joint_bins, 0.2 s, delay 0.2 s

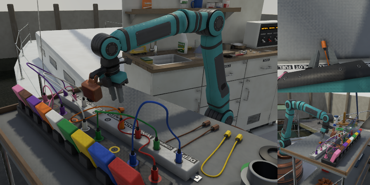R joints 28 14 86 -4 92 -17, 667 -335 69, -23 4 -97, 17 98 0, 29. Camera 1389 131 436, -83 -42 -37, -46 89 0

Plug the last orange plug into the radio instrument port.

128 128 136 128 121 128 66
